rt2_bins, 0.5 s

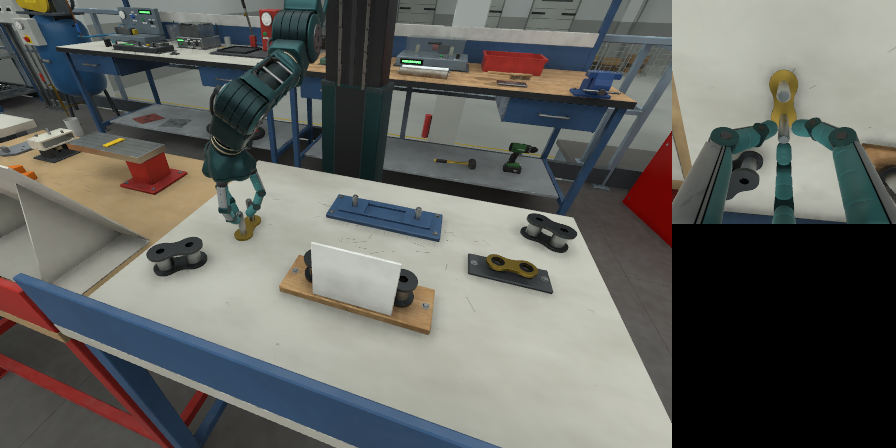R 551 43 63, 0 0 -100, 20 98 0, 21, tips 0 -18 153, 17 10 152, -17 10 152. Base. Camera 927 468 441, -71 -36 -61, -47 88 2

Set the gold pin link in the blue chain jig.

0 128 128 122 128 128 128 242 128 130 127 123 125 128 130 128 128 128 128 128
